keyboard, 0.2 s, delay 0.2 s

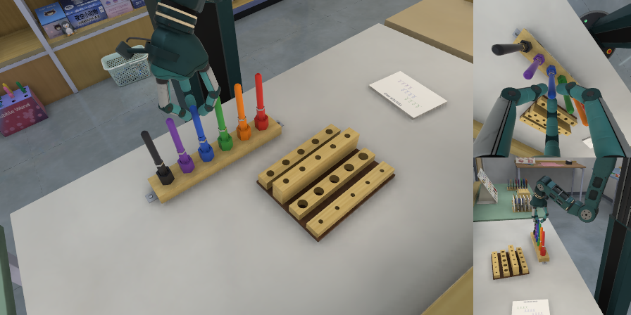R -125 376 441, 0 100 1, 66 -1 75, 18, tips 0 -18 152, 15 9 152, -15 9 152. Camera 546, -9 77 64, 99 11 0

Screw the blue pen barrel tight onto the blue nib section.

> q1 x5 thumb 0 -2 0 index 2 1 0 middle -1 1 0
